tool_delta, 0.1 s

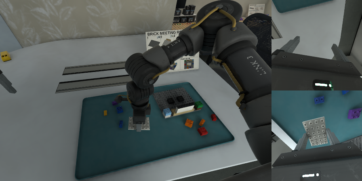R 14 497 303, 0 100 0, 2 0 100, 63. L -410 275 225, 0 100 0, -19 0 -98, 110. Base. Camera 582, 0 70 71, 100 0 0

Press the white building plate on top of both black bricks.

R456539495500500494490 L500500500 B500500500
